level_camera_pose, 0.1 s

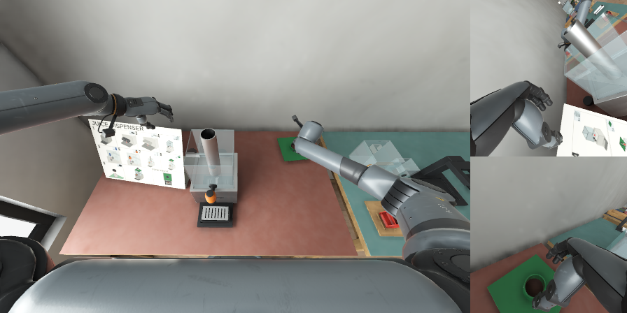R 348 636 562, -16 94 30, 88 0 47, 76, tips 16 0 124, 28 93 125, 6 93 125, -13 40 66. L -280 426 458, 7 94 33, -87 22 -45, 55, tips 17 -11 124, 27 -82 125, 6 -83 125, -13 -40 66. Base. Head 0 55. Camera 747, 0 82 57, 100 0 0
R587659390484594530588500547076t500500500i500500500m500500500r500500500 L430606365507594533413522455055t500500500i500500500m500500500r500500500 B500500500 E500500

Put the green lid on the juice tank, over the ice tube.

R588663391484594530588500547076 L430607365507594533413522455055i500499500
